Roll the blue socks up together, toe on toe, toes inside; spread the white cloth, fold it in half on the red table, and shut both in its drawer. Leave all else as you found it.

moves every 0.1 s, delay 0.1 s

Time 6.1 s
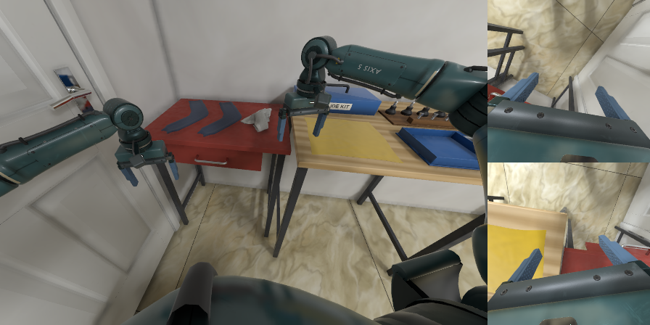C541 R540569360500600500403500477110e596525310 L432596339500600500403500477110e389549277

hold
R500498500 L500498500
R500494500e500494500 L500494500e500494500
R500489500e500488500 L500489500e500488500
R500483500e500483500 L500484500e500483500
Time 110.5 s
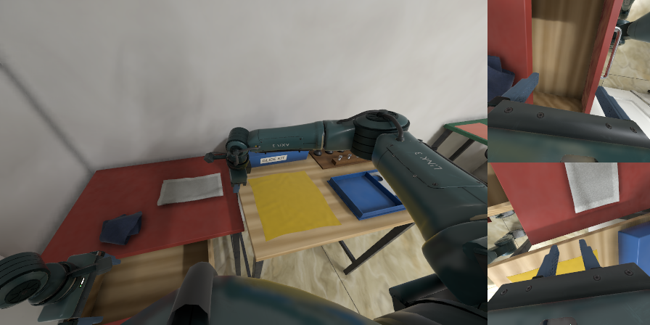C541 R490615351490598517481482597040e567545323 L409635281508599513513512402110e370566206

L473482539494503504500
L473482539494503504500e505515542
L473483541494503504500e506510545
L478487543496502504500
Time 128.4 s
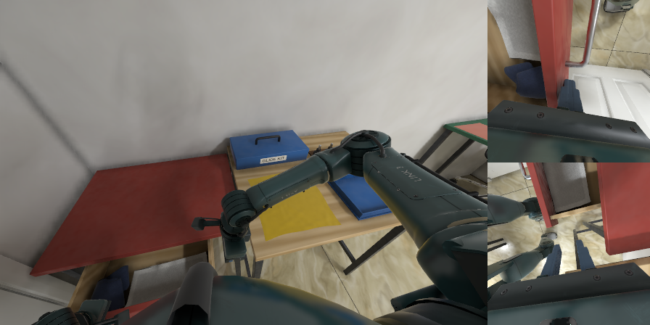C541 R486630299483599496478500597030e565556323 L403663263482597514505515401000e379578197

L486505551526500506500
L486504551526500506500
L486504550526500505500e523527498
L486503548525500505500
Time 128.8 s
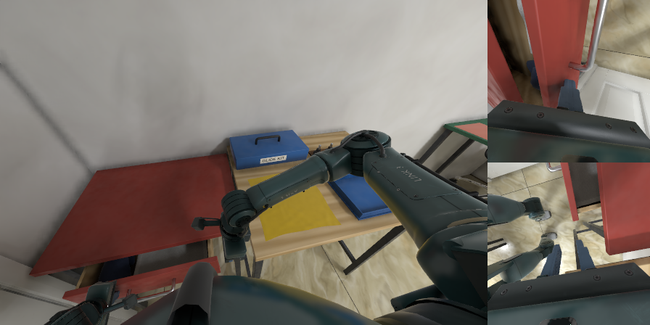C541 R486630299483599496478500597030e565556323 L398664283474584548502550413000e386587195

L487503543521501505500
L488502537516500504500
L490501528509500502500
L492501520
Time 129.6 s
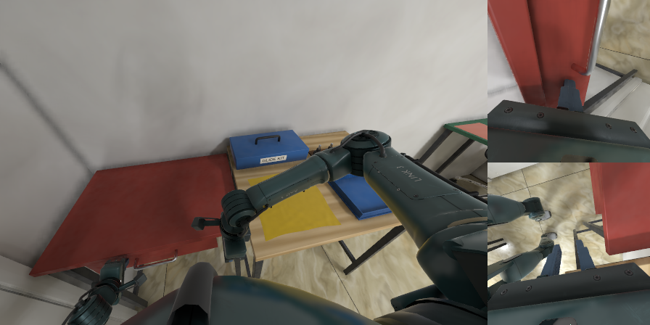C541 R486630299483599496478500597030e565555323 L394665306470561573496576435000e398600198

L495501506501499500500
hold
hold
hold
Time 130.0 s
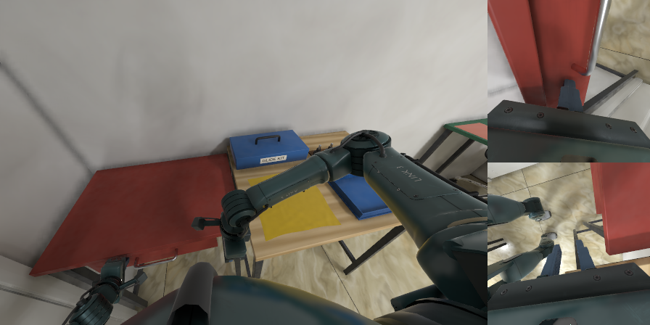C541 R486630299483599496478500597030e565556323 L394665306469561573497576435000e398600199

L497494491498499500540
L500487477496499499500e486482484
L506484467495499498500e484476478
L507482466496500499500e486475478
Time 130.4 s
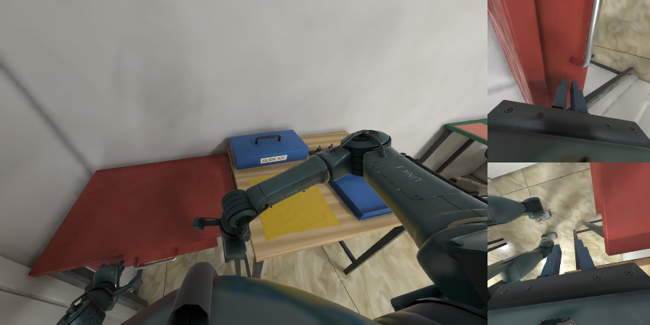C541 R487630298484599496478500597030e566555322 L394661299469564570498573432013e396597195

L507482467496500499500e488474479
L507483470496500499500e490475482
L505490481
L502497493499500500500
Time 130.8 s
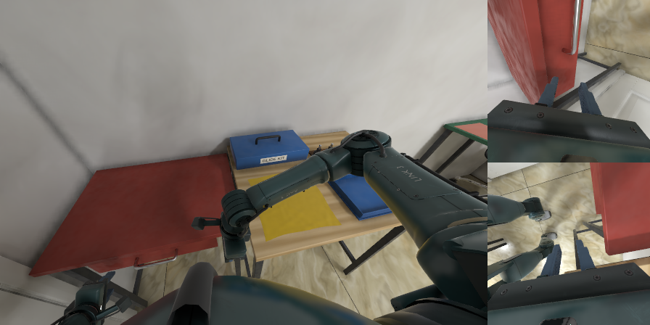C541 R486630298484599496478500597030e565556322 L397654286471569567499569428040e390586186

L500500500
hold
hold
hold
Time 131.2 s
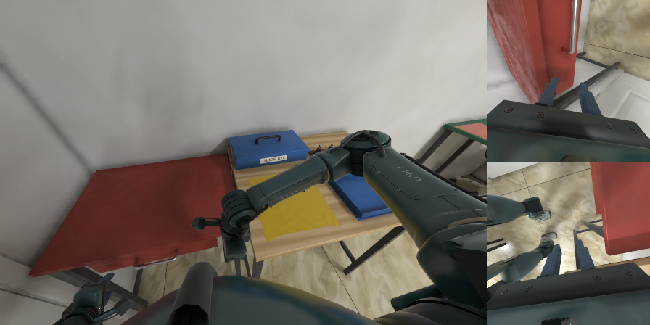C541 R486630298484599496478500597030e565556322 L397654285470569566499569428040e390584185

hold
hold
hold
hold
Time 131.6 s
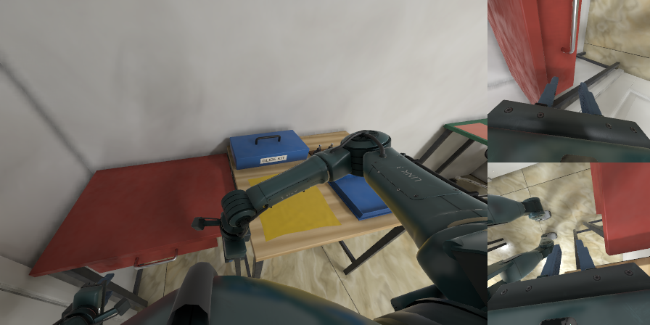C541 R486630298484599496478500597030e565556322 L397654285470569566499569428040e390584185

hold
hold
hold
hold
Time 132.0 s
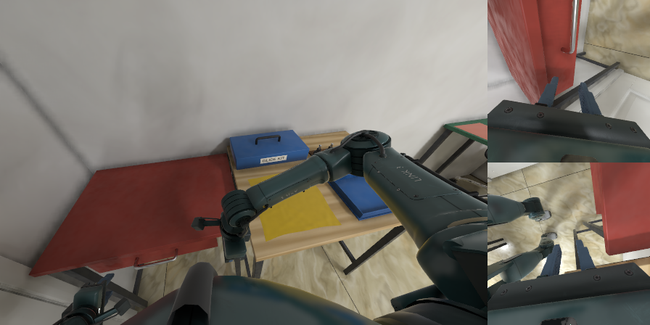C541 R486630298484599496478500597030e565556322 L397654285470569566499569428040e390584185

done
